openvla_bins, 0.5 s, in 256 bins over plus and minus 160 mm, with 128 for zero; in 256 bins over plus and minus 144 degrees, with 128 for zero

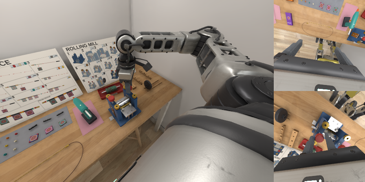R -38 -17 452, 0 70 72, -12 71 -69, 36. L -353 69 97, 0 69 72, 76 -46 45, 110. Base. Head -40 46. Camera 469, 0 -69 -72

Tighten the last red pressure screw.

128 128 128 128 160 161 1 128 128 128 128 128 128 255 128 128 128 128 128
